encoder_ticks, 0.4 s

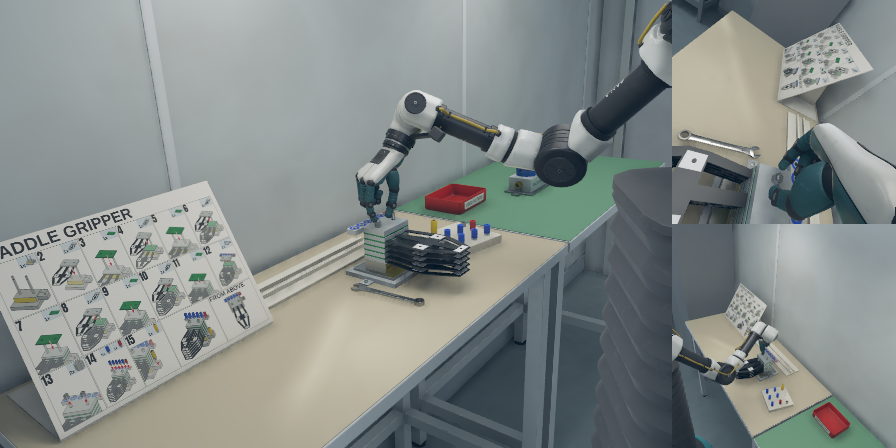R joints 29 28 85 52 -87 -41, 540 -339 994, 0 0 -100, 73 68 0, 11, tips 15 28 124, 15 65 126, 6 43 74, -10 40 66, -21 39 60. Torso joints 463. Base. Camera 383 853 1394, 20 -92 -33, -98 -19 -7
2380,2364,3012,2641,1058,1585,11,15,28,124,15,65,126,6,43,74,-10,40,66,-21,39,60,463,0,0,2048

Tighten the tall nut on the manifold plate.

2393,2354,2978,2631,1069,1564,11,15,28,124,15,65,126,6,44,74,-10,40,65,-21,39,60,463,0,0,2048
